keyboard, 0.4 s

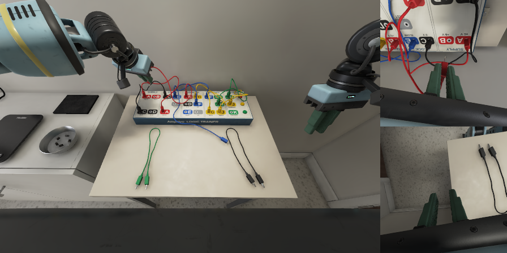R 351 305 215, 3 96 -29, -100 0 -9, 22. L -166 310 456, 15 87 47, -95 0 31, 11. Base. Head 0 54. Camera 1263, 0 81 59, 100 0 0

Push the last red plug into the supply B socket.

L> a3 f54 w9 i10 q2 l3 x11
